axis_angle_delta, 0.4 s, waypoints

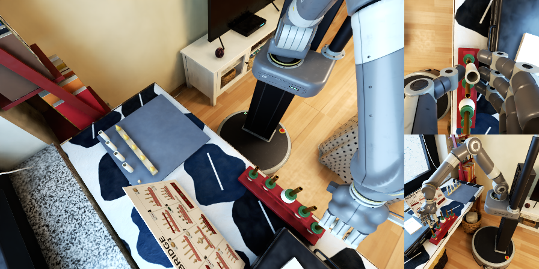R 551 380 243, 8 30 -95, 98 -20 2, 18, tips 0 -22 176, 30 17 178, 0 20 179, -30 17 178. Base. Camera 792 99 831, -39 -30 -87, -55 83 -4

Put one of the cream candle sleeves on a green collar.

position: -0.3 0.9 -2.2; rotation: 0.21 -0.98 0.00 0.5; gripper: 0.3; thumb: 0.0 0.2 -0.1; index: 0.0 0.1 0.0; middle: 0.0 -0.3 0.0; ring: 0.0 0.0 0.0
base: 0.0 0.0 0.0
